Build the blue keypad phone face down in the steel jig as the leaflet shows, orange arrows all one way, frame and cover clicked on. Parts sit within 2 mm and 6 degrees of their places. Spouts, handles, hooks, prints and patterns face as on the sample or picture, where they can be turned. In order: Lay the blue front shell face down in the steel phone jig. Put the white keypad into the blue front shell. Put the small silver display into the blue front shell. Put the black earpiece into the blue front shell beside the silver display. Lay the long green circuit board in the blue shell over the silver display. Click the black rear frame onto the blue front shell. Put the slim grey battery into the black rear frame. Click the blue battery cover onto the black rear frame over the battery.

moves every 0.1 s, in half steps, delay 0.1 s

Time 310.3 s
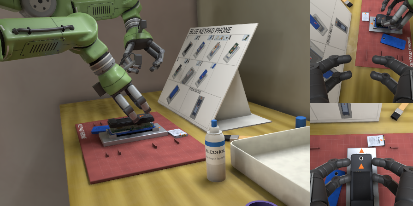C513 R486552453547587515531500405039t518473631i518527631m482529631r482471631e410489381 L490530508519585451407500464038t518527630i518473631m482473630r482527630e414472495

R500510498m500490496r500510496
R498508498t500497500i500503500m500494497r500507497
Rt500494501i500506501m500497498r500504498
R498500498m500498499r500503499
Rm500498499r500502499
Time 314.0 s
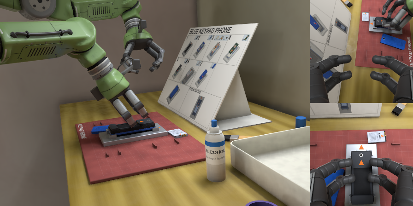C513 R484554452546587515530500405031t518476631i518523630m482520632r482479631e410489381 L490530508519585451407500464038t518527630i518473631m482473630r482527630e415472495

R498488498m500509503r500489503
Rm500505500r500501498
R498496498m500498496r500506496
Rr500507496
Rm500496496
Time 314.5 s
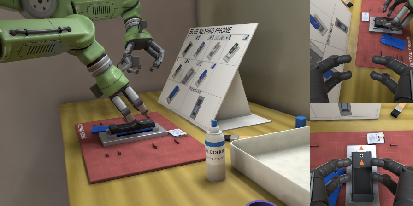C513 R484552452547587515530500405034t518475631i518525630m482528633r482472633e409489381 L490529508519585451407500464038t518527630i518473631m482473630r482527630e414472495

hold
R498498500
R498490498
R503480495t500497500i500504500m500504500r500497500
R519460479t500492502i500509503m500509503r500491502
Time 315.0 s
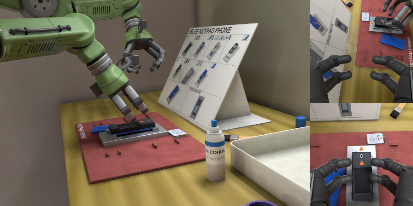C513 R484551452547587515530500405034t518475631i518525630m482525630r482474631e409489380 L490530508519585451407500464038t518527630i518473631m482473630r482527630e414472495

R538440463t500489508i500514511m500514511r500486510 L500498492
R566430436t500483515i500513514m500513514r500487514 L506498471
R585430414t500484513i500516512m500516512r500484512 L516498444
R586438400t500485507i500514506m500514506r500486506 L527500408
R579450394 L538500379
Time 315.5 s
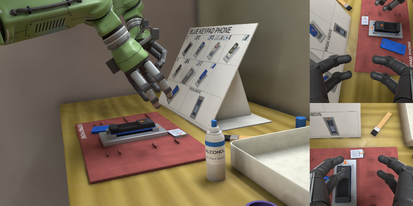C513 R500535437547587515530500405076t518454646i518545645m482545645r482455645e411485378 L492529500519585451407500464038t518527630i518473631m482473630r482527630e414473492

R568470388r500495501 L538502367
R557488383 L540508367
R542498376t500499500 L540532367e517518446
R531498374 L540552369
R520498375e494472480 L537566373e514512472
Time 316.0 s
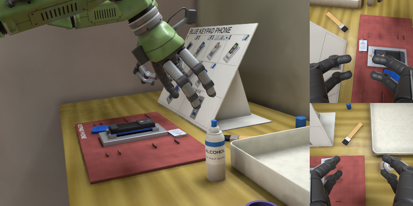C513 R516530405547587516531501405089t518447646i518552646m482552646r482447647e413484373 L504535464518585451407499464038t518527630i518473631m482473630r482527630e417477476

R514498386 L535570383e532502454
R505500419 L524572415
R501500455 L512568451
R501496484 L506546483
L500528500
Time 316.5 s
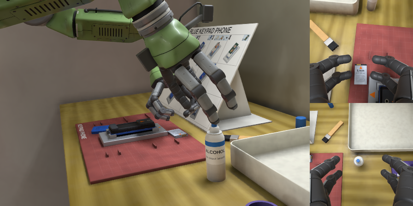C513 R519530383547587515530500405089t518447646i518552646m482552646r482447647e412481369 L511553441518585451407499464038t518527630i518473631m482473630r482527630e425478466

L497510505
L495502503
hold
hold
hold
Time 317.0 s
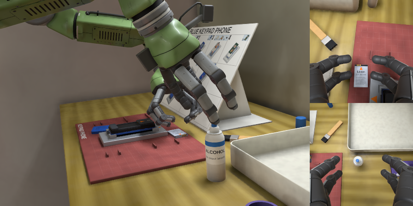C513 R519530383547587515530500405089t518447646i518552646m482552646r482447647e412481369 L511555441519585451407500464038t518527630i518473631m482473630r482527630e426477466

hold
hold
R495498503 L497498504
hold
hold
hold
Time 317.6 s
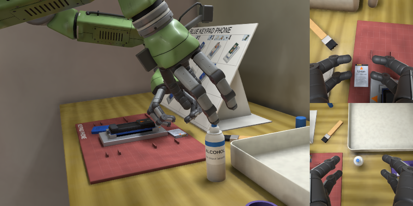C513 R519530383547587515530500405089t518447646i518552646m482552646r482447647e412481369 L511556442519585451407500464038t518527630i518473631m482473630r482527630e426477466

L496508499
L496518499
L494520499
L496516501
R498498502 L496514501
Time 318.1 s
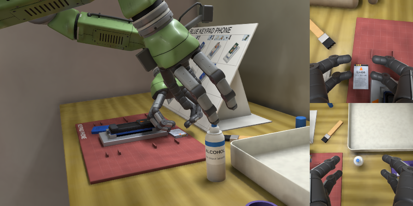C513 R519530383547587515530500405089t518447646i518552646m482552646r482447647e412481369 L511559441519585451407500464038t518527630i518473631m482473630r482527630e427477466

L498508502
L496504499
hold
hold
Lt500496500i500503500m500503500r500497500
Lt500494500i500505500m500505500r500495500
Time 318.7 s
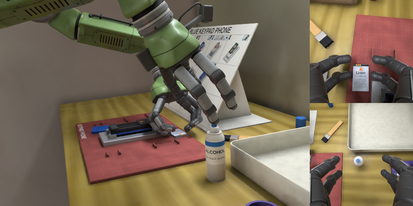C513 R519530384547587515530500405089t518447646i518552646m482552646r482447647e412481369 L511561441519585451407500464038t518527630i518473631m482473630r482527630e428476466

Li500505500
Lt500497500i500505500m500505500r500495500
Lt500498500m500503500
Lt500501500i500501500m500501500r500499500
Li500502498m500504498r500496498
Lt500499499i500505498m500507497r500493497
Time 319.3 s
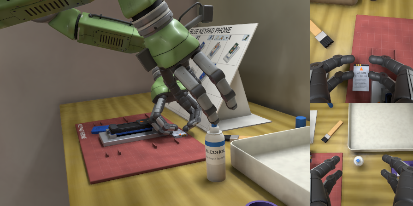C513 R519530384547587515530500405089t518447646i518552646m482552646r482447647e412481369 L511561441519585451407500464026t518521630i518480631m482478631r482522631e428476466

Lt500497498i500507497m500509496r500491496
hold
hold
hold
Lt500501502i500494503m500502500r500498500
Lm500503500r500497500
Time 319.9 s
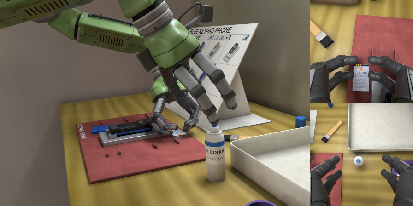C513 R519530384547587515530500405089t518447646i518552646m482552646r482447647e412481369 L511561441519585451407500464016t518519628i518487627m482478631r482522631e428476466

hold
L496498499m500504499r500496499
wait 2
Lm500505498r500495498
L496494499
L496486499m500506498r500494498
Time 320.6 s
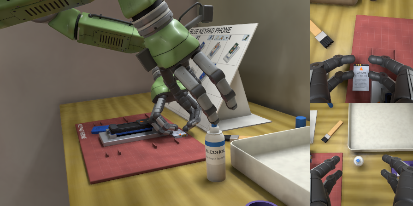C513 R519530384547587515530500405089t518447646i518552646m482552646r482447647e412481369 L511561441519585451407500464023t518520630i518481630m482478631r482522631e428476466

L496468501500498500500
L491448502500490500500
L480442506500474500500m500507497r500493497
L463452511500454500500
L452464513500438500500
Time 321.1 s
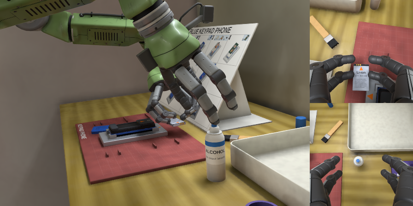C513 R519530384547587515530500405089t518447646i518552646m482552646r482447647e412481369 L509552442523585453411500455023t518520630i518481630m482478632r482522632e419482465

L444480515500422500500m500508496r500492496
L441492516498412500500
L439498518498408500500m500509496r500491496
L439500518500406498500e408522483
L441500516502408498500e429516487
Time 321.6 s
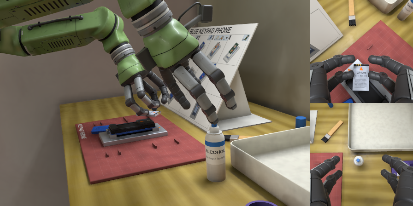C513 R519529384547587515530500405089t518447646i518552646m482552646r482447647e412481369 L495547447548585480463499407023t518520630i518481630m482478631r482522631e388493460

L448500516500414500500r500490495e455506491
L461500512500434500500m500510495e477500493
L474506509500458500500e491502496
L485514505500480500500m500511495r500489495
L494514501
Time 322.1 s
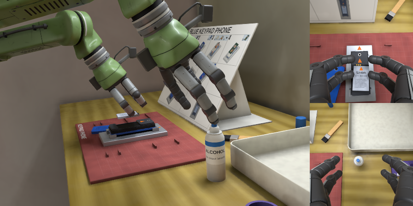C513 R519530384547587515530500405089t518447646i518552646m482552646r482447647e412481369 L484547452551585514528499404023t518520630i518481630m482478631r482522631e376495458

L498508500r500489494
Lm500512494r500488494
hold
Lm500513494
hold
Lm500513493r500487493
L498500500500498500500m500514493
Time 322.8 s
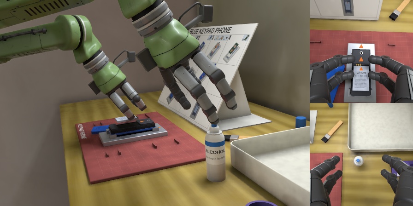C513 R519530384547587515530500405089t518447646i518552646m482552646r482447647e412481369 L483549452550585516530500405023t518520631i518481630m482478631r482522631e376496458

L498508500r500486493
L498514502
L498512502500500498500m500515492
L498508500t500504500i500496500m500511493r500489493
L498504500t500507500i500493500m500507493r500493493
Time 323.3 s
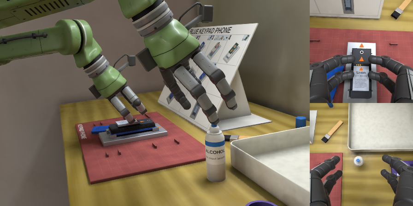C513 R519530384547587515530500405089t518447646i518552646m482552646r482447647e412481369 L483552452550585516531500405024t518520630i518481630m482478631r482522631e376496458

Li500493500m500506493r500494493
Lm500506494r500495494
Lm500505496r500495496
Lm500504497r500496497
Lm500503499r500496499
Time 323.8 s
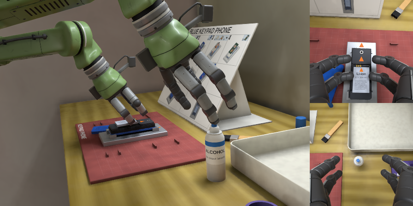C513 R519530384547587515530500405089t518447646i518552646m482552646r482447647e412481369 L483553452551585516531500405038t518527630i518473631m482477627r482523627e376496458

Lr500497499
Lm500502500r500498500
Lm500501501r500499501
Lm500500501r500500501
Lm500499501r500501501
Lm500498502r500502502
Lm500496502r500504502
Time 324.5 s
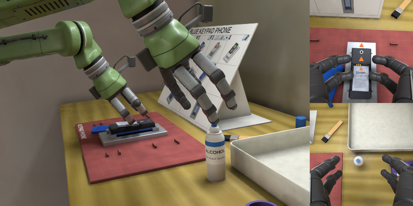C513 R519530384547587515530500405089t518447646i518552646m482552646r482447647e412481369 L483553452551585516531500405038t518527630i518473631m482477629r482523629e376496458

L496498499
L492492498500502500500
L488488498500504500500
L490492498
hold
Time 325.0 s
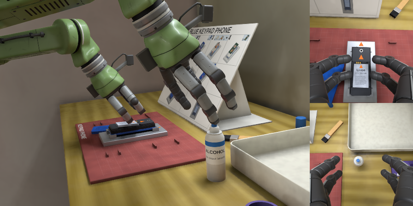C513 R519530384547587515530500405089t518447646i518552646m482552646r482447647e412481369 L482551451551585515530500404038t518527630i518473631m482474630r482526630e375496458

hold
Lt500495500i500503500m500503500r500497500
Lt500489500i500509500m500509500r500491500
L498498500t500496500i500504500m500503500r500497500
Lt500499499i500503499m500503499r500497499
Lt500502500i500502500m500502500r500498500
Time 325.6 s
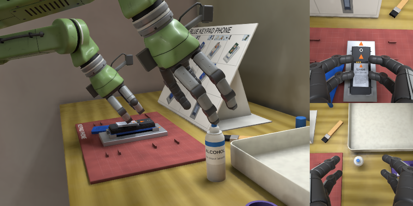C513 R519530384547587515530500405089t518447646i518552646m482552646r482447647e412481369 L482551451551585515530500404025t518519631i518479631m482479631r482521631e375496458

Lt500499500i500505500m500505500r500495500
Lt500497501
Lt500496500i500505500m500505500r500495500
Lt500496500m500503500
Lt500496500
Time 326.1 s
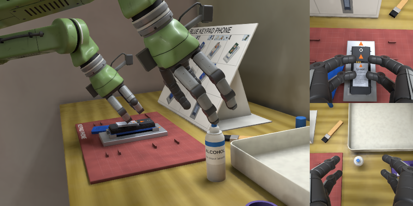C513 R519530384547587515530500405089t518447646i518552646m482552646r482447647e412481369 L482551451551585515530500404019t518519631i518483630m482483630r482517630e375496458

Lt500500499i500503499m500503499r500498499
Lt500498498i500506497m500506497r500494497
L498502502t500500499i500501500m500501500r500499500
L496512501t500497499i500503499m500502499r500497499
L496524501t500500502i500497502m500497502r500503502
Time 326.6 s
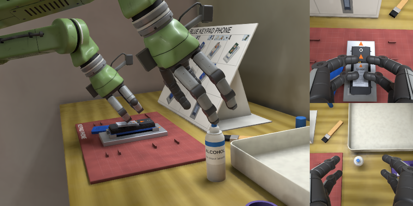C513 R519530384547587515530500405089t518447646i518552646m482552646r482447647e412481369 L482551451551585515530500404011t518515629i518488629m482489629r482512629e375496458

L494526499500500500500
L494526501m500496502r500504502
L492532500m500496503r500505503
L489534502m500496504
L489534502m500496505r500506505
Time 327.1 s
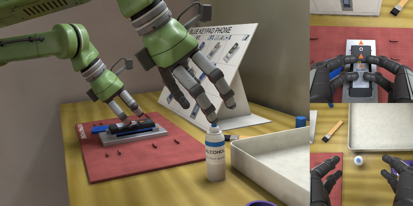C513 R518529384547587515530500405089t518447646i518552646m482552646r482447647e412481369 L482554451551584515530499404013t518515631i518486631m482487627r482511627e375496458

Lm500495506r500507506
R502500500 Lm500495507r500508507
L489530502m500494507r500509507
L493512503m500494508r500510508
L496494501t500502499i500496500m500489508r500514507
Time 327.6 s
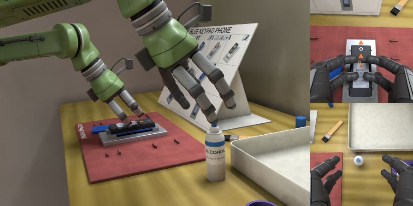C513 R518529384547587515530500405089t518447646i518552646m482552646r482447647e412481369 L482554451551585515529499404014t518515631i518486631m482488628r482512628e375496458

L500482502m500488507r500515506
L502478500i500497500m500489505r500512504
L500482500t500501500m500497500r500501499
Lm500504496r500494497
Lm500506495r500492496
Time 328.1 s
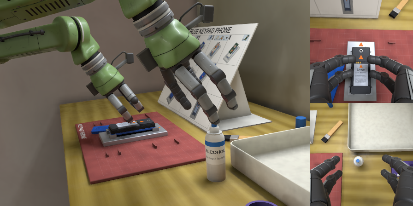C513 R519530384547587515530500405089t518447646i518552646m482552646r482447647e412481369 L482550451550585515530500404019t518518630i518482631m482477635r482525634e375496458

hold
hold
hold
hold
hold
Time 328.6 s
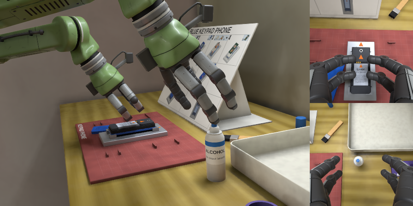C513 R519530384547587515530500405089t518447646i518552646m482552646r482447647e412481369 L482550451551585516530500404020t518518630i518482631m482482631r482518631e375496458

L498500502
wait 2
L500498500
L498490500
L495482503500502500500t500504500i500496500m500496500r500504500
L480486518500508502500t500509500i500491500m500491500r500509500
L459492538501516506500t500514501i500486501m500486501r500514501
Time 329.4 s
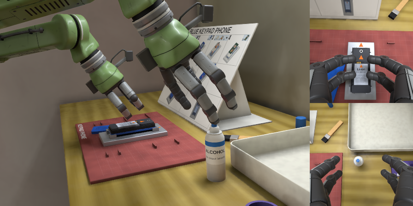C513 R519530384547587515530500405089t518447646i518552646m482552646r482447647e412481369 L482548451551585515529500404021t518519630i518482631m482481631r482519631e375495458

L436500564500524508500i500488501r500512501
L422504578499530506500t500507501
L434520562499526504500
L462534537499516504500
L484536517
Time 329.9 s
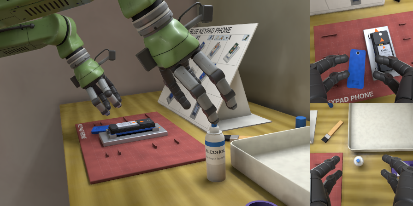C513 R519529384547587515530500405089t518447646i518552646m482552646r482447647e412481369 L467549466548587504508500400049t518533632i518468632m482468632r482533632e359495460

L495526505
L498512500
L498504500
hold
hold
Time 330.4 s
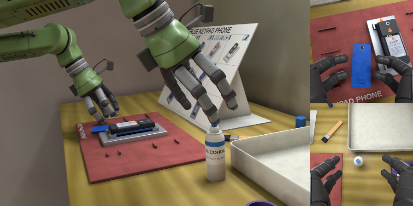C513 R519530384547587515530500405089t518447646i518552646m482552646r482447647e412481369 L465555468547588503506500400050t518533632i518467632m482468632r482533632e358496460

hold
hold
L498510498t500499500r500499500
L498520498t500497499i500504499m500504499r500496499
L496520499500502500500t500499499i500501500m500499500r500499500
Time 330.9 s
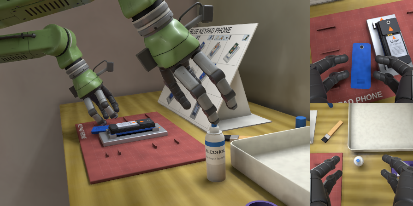C513 R519530384547587515530500405089t518447646i518552646m482552646r482447647e412481369 L465557468547588503506500400049t518533632i518467632m482468632r482533632e358496460

L496516499t500498499i500504499m500503499r500497499
L498514500t500500499i500499499m500499499r500501499
L498510500
L500504500t500501500m500499500
Li500499500
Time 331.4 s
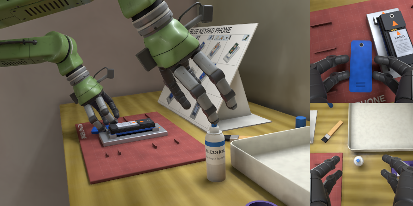C513 R519530384547587515530500405089t518447646i518552646m482552646r482447647e412481369 L464561468547588502505500400046t518531630i518469630m482469630r482531630e359497460

L498500500
Lt500498500i500503500m500503500r500497500
Lt500496500i500505500m500504500r500495500
Li500504500m500504500
Li500501500r500499500
Lt500496499i500504499m500505498r500496499
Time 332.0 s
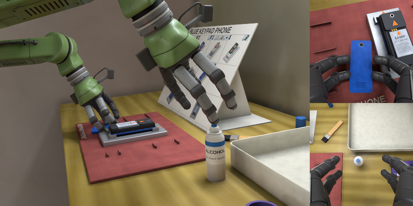C513 R519530384547587515530500405089t518447646i518552646m482552646r482447647e412481369 L465561468547588502505500400040t518528630i518472630m482471631r482529631e359497460

Lt500495498i500507497m500509496r500492497
Lt500495498
Lt500497499m500509497
Lt500503502i500495503m500502500r500498500
L498498500
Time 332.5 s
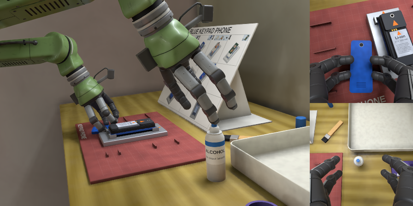C513 R519530384547587515530500405089t518447646i518552646m482552646r482447647e412481369 L465561468547588502505500400028t518523629i518479628m482471631r482529631e359497460

L498490500r500497500
L498480500m500503500
L498458500t500501500
L501440496r500496499
L512436484500494500500m500504499
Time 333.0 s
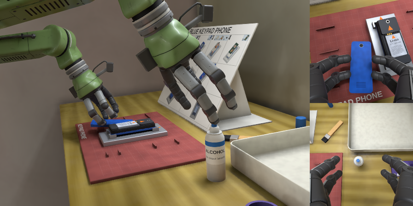C513 R519530384547587515530500405089t518447646i518552646m482552646r482447647e412481369 L465555468547588502505500400038t518527631i518473631m482471631r482529631e358496460

L527442467500486500500
L551462443500474500500m500504498
L565482426500468502500m500505498r500495499
L557494432500472500500
L538500453500480500500m500505498r500495498
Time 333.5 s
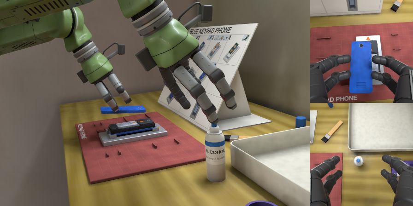C513 R519530384547587515530500405089t518447646i518552646m482552646r482447647e412481369 L476544455545588512524500403038t518527631i518473631m482471631r482529631e370494460

L517508477
L502512492m500506498r500494498
L496510501
Lm500506497r500494497
Lr500493497
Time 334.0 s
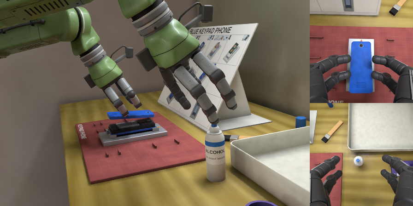C513 R519529384547587515530500405089t518447646i518552646m482552646r482447647e412481369 L480547451544588515530501405038t518527631i518473631m482471631r482529631e377493458

Lm500507497
hold
L498498500
Lm500508497r500492497
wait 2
L496510499502500492500m500509497
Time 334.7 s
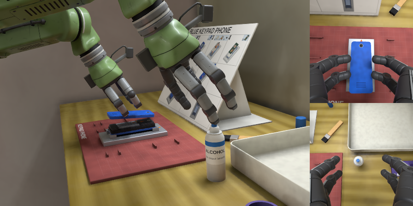C513 R519530384547587515530500405089t518447646i518552646m482552646r482447647e412481369 L480547451545588514530500405038t518527631i518473631m482471631r482529631e377493458

L494520499503502484500r500491496
L494522499501502484500
L496518501500502488500
L496516501m500510496
L498512500t500503500i500497500m500507497r500494497
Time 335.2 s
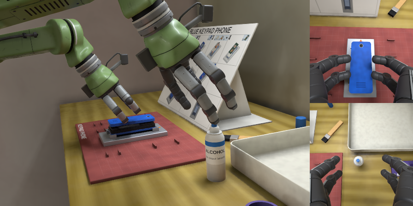C513 R519530384547587515530500405089t518447646i518552646m482552646r482447647e412481369 L480551450553583515529499404038t518527631i518473631m482471631r482528631e371496459

Lt500506501i500494501m500504498r500497498
Lm500503499r500498499
Lt500503501m500502499
Lm500501500r500499500
Lr500499500
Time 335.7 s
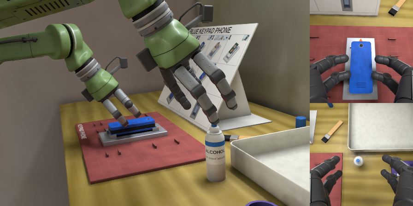C513 R519530384547587515530500405089t518447646i518552646m482552646r482447647e412481369 L480553450554583515529499404050t518533632i518467632m482471631r482529631e371496459

Lm500499500r500501500
hold
Lm500498501r500503501
L500498502m500497501r500503501
L507498504499498504500m500497501r500503501
L515496505498498510500
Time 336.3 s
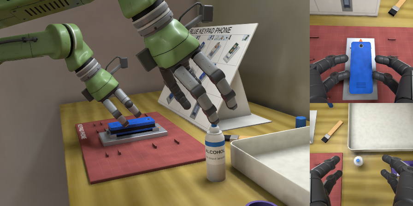C513 R519530384547587515530500405089t518447646i518552646m482552646r482447647e412481369 L480553451553583515529499404050t518533632i518467632m482469631r482531631e371496459

L519494506498498510500
L515494505498498510500
L512494502500498508500
L507496504501500506500
L504496503500500502500
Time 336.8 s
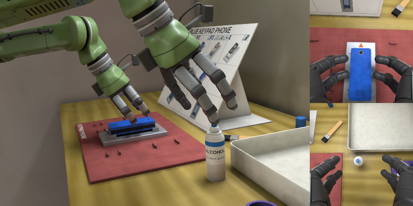C513 R519530384547587515530500405089t518447646i518552646m482552646r482447647e412481369 L484552452546588515531500405050t518533632i518467632m482468632r482532632e379494458

hold
L498498500
Lt500497499i500503499m500502499r500497499
Lt500491499i500508499m500508499r500492499
Lt500499500i500501500m500501500r500499500
Lt500496499i500506498m500507498r500494498
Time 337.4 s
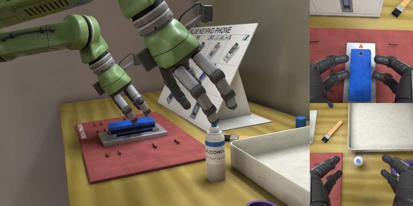C513 R519530384547587515530500405089t518447646i518552646m482552646r482447647e412481369 L485552452545588515531500405044t518529631i518470631m482470631r482530631e380494457

Lt500495500i500504500m500504500r500496500
Li500506500m500505500r500495500
Lt500497500i500504500m500504500r500496500
Lt500502499i500501499m500501499r500499499
Lt500500498i500504498m500505498r500496498
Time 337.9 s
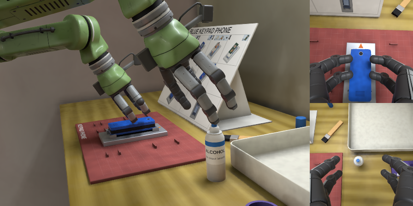C513 R519530384547587515530500405089t518447646i518552646m482552646r482447647e412481369 L485552452545588515531500405030t518523631i518476631m482476631r482524631e380494457

Lt500499500i500501500m500501500r500499500
Lt500499500i500503500m500503500r500497500
Lt500499501i500499501m500499501r500501501
L498500502
L496510501r500501501
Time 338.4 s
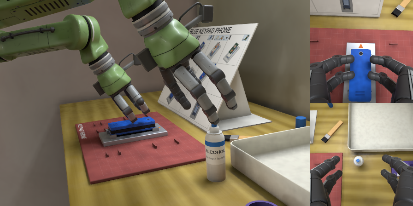C513 R519530384547587515530500405089t518447646i518552646m482552646r482447647e412481369 L485552452545588515531500405028t518523630i518479630m482479630r482521630e380494457

L494522501
L494524501
L492530500
L489536502m500500502r500501502
L489538502
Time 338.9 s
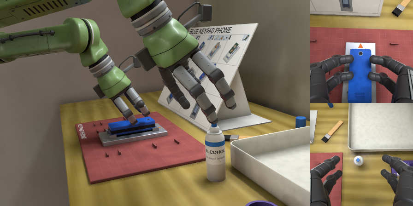C513 R518529384547587515530500405089t518447646i518552646m482552646r482447647e412481369 L485553452546587515531500405028t518522631i518478630m482477628r482521628e381494457

L489538502m500501504r500502504
Lm500501505
Lr500503505
L489532502m500502506r500503506
L491518502
L494502501t500503500i500497500m500498507r500507506
